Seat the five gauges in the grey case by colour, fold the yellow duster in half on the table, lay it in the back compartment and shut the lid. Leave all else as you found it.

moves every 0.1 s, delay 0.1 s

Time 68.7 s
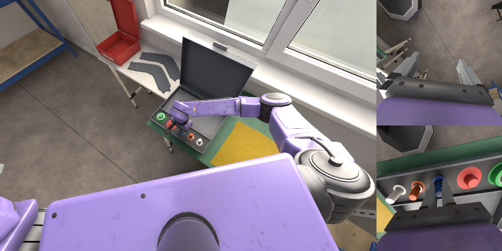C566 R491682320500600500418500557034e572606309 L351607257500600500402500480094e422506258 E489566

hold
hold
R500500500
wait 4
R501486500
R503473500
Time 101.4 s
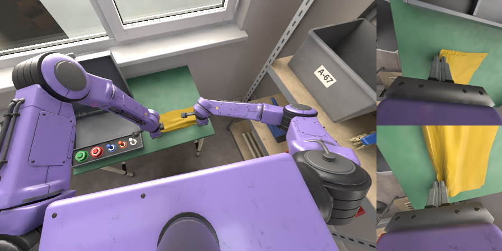C566 R514690335496599511471488595002e591609300 L456689319497599511471489595003e432556296 E489566

R499490505499500499500e499498502 L497491505
R497478510498500499500e498494506 L496479510499500500500
R494463518497500499500 L494463517497500499500
R492453523496500499500 L494453520496500499500
R491446525496500498500 L493446523495500498500
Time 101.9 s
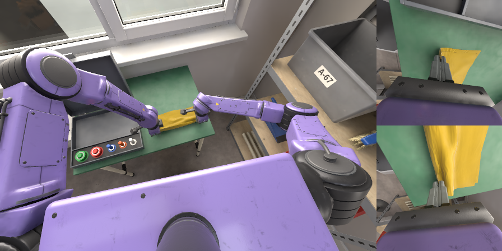C566 R513679340497600509471491595002e589605303 L454679323498600509471491595003e425550294 E489566

R491443526496500498500 L493444523496500499500e461478483
R492442525498500499500 L493442524
R492442525501500500500e493476514 L493442524500500500500
R493442524503500501500e494477512 L493442524502500501500
R494444522503500501500e494477511 L493444522503500501500
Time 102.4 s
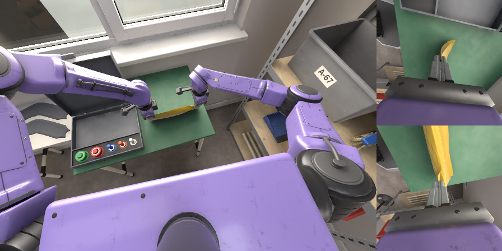C566 R509657349498600506471493596002e586594311 L452657332499600506471494596003e412540286 E489566

R495452519e494479510 L494452518503500501500
R496464514502500500500 L495464514
R497480508 L497480508
R498491504
L500498501
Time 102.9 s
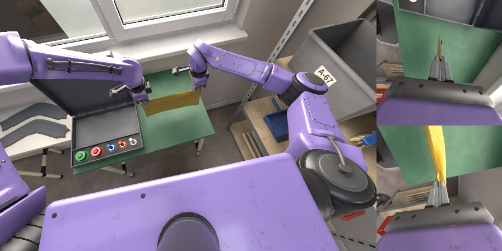C566 R508640356497600509471490595002e584588314 L450640339498600509471491595003e410534282 E489566

hold
L500500500
hold
B501500502
B505500512
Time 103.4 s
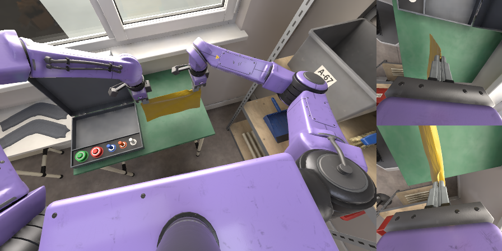C566 R507640356497600509471490595002e584588314 L450640339498600509471490595003e410534282 E489566

B511500528
L498501501 B517501545
R497501502 B522501558
L496501501500499500500 B526502568
R497500500 B529502574
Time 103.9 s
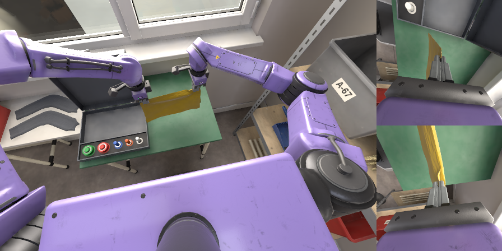C566 R507640356497600509471490595002e584588314 L450640339498600509471490595003e409534282 E489566

B529502576
L499500499 B528502572
L500500499 B526502566
B522501556
B517501542
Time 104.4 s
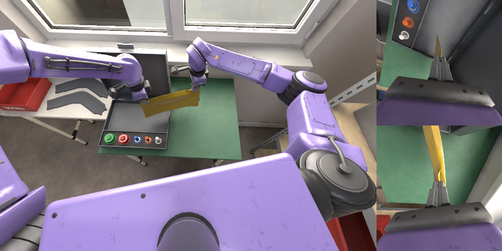C567 R507640356497600509471490595002e582588316 L449640339498600509471490595003e409534281 E489566

R502499499 B510501527
hold
R504499498 L503498499
hold
hold
